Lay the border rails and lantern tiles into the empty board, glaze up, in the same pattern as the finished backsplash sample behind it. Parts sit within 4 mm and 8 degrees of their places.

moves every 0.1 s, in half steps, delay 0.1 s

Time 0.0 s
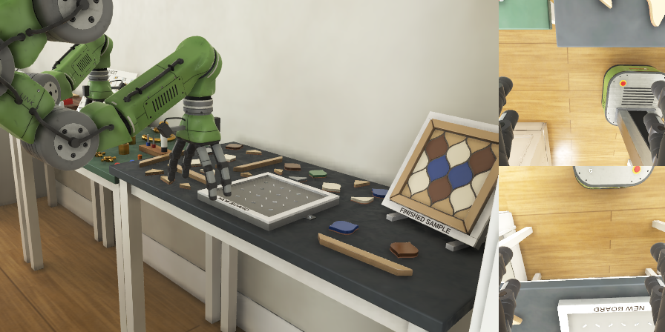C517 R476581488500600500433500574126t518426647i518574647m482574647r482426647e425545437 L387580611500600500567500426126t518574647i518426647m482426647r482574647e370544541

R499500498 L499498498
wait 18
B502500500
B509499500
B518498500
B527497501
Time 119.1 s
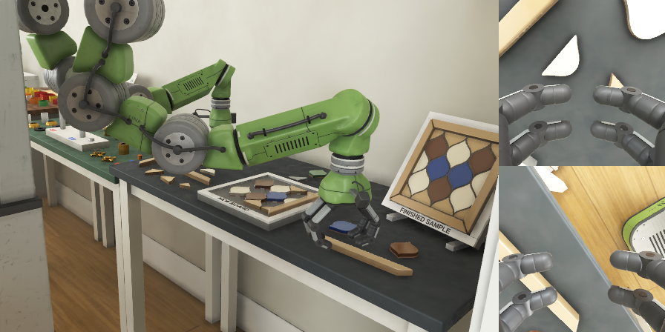C517 R547600460500600500402500478047t518469631i518532631m482532631r482469631e470552460 L479600617500600500497500600017t518516631i518483631m482483630r482516631e420551568

hold
hold
hold
hold
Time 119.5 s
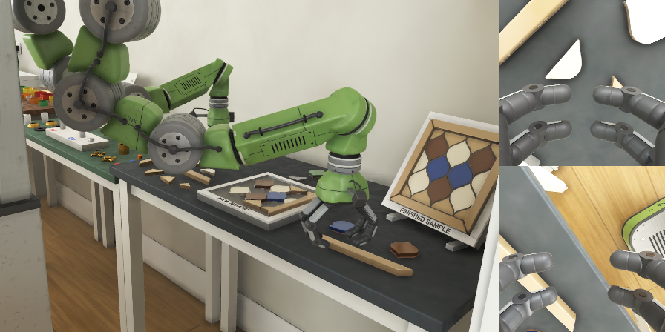C517 R545600459500600501402500478047t518469631i518532631m482532631r482469631e470552460 L478599617500600500497500600017t518516631i518483631m482483630r482516631e420552567

R502500513 L500506514
R504500531 L501514531
R510498556 L504518546500502500500
R519498576 L506518553
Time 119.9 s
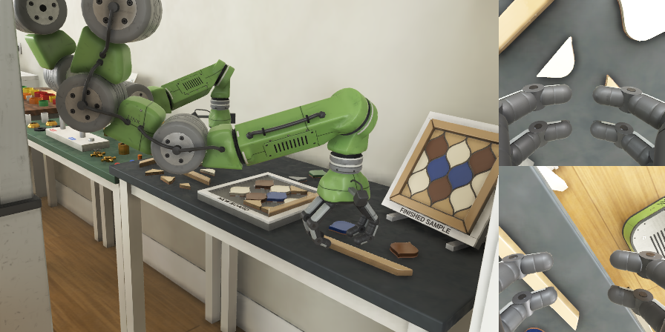C517 R546600462500600500402500478047t518469631i518532631m482532631r482469631e471552461 L478601620500600500497500600017t518516631i518483631m482483630r482516631e421551570

R524498592 L506518542
R526500598500502500500 L503518522
R524498599 L500510507
R524498599
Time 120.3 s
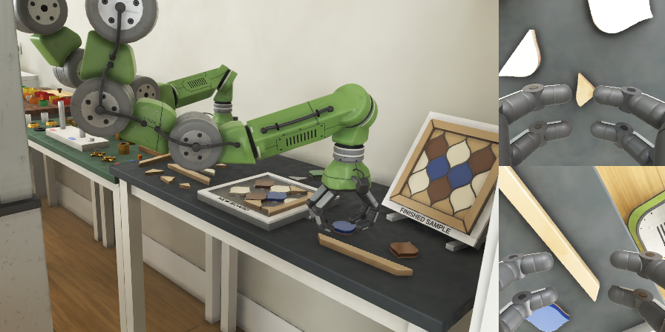C517 R551600480499600500402499479047t518469631i518532631m482532631r482469631e477552466 L480606628500600499498501600017t518516631i518483631m482483630r482516631e424547575

R523510597
R523522597 L496498498
R520522585
R517516566
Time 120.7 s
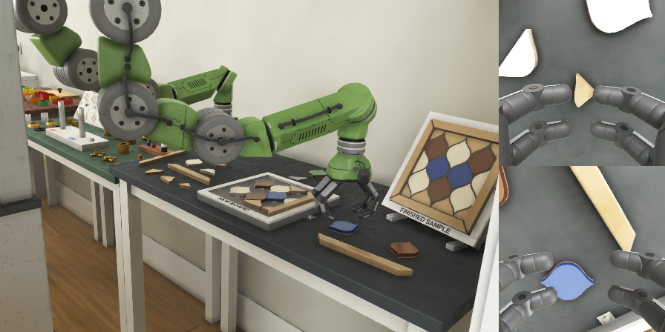C517 R557603501499600499402499479047t518469631i518532631m482532631r482469631e486551475 L480606628500600500498500600017t518516631i518483631m482483630r482516631e424547575

R509510539
R503508519
hold
hold
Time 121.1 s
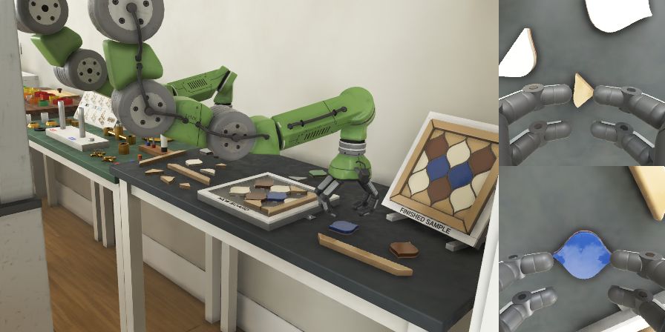C517 R560606511499600500402499479047t518469631i518532631m482532631r482469631e489551480 L480606629500600500498500600017t518516631i518483631m482483630r482516631e424547575

hold
hold
L496504498500502500500
L495508496500504500500
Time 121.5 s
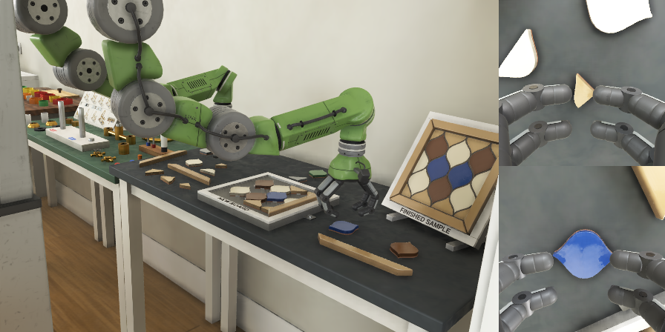C517 R560606511500600500402500479047t518469631i518532631m482532631r482469631e489551480 L480606628500600500498500600017t518516631i518483631m482483630r482516631e424547575

L495516496500504500500
L495520496502504499500
L495524496
L496524498
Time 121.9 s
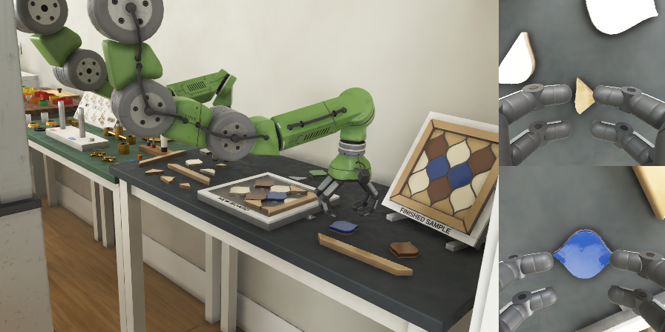C517 R560606511500600500402500479047t518469631i518532631m482532631r482469631e489551480 L480609628500600500501500600017t518516631i518483631m482483630r482516631e423548575

L499516498
L499510498
L497506499
hold
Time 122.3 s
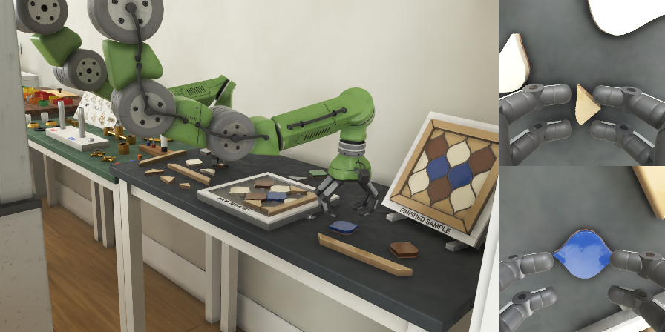C517 R560606511500600500402500479047t518469631i518532631m482532631r482469631e489551480 L480613628500600500501500600017t518516631i518483631m482483630r482516631e423549574

L497498499
hold
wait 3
L496498498
hold
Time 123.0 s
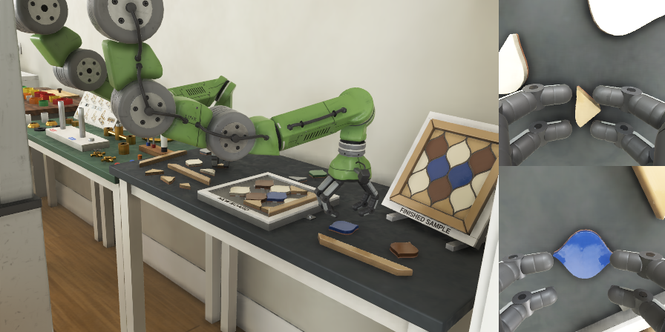C517 R560606511500600500402500479047t518469631i518532631m482532631r482469631e489551480 L479614628500600500501500600017t518516631i518483631m482483630r482516631e423550574

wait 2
L499498498t500494500i500505500m500505500r500495500
hold
Li500505500r500495500
Lt500496500i500505500m500505500r500495500
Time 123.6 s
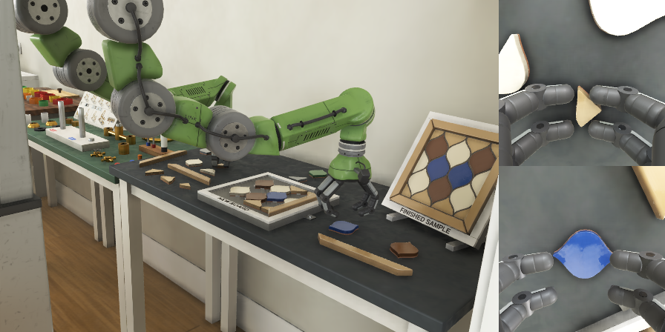C517 R560606511500600500402500479047t518469631i518532631m482532631r482469631e489551480 L479614628500600500501500600010t518512631i518486631m482486631r482513631e423550574

Li500505500m500505500r500495500
Lt500497500i500505500m500505500r500495500
Lt500500499i500502499m500501499r500498499
Lt500498497i500504497m500505497r500495496
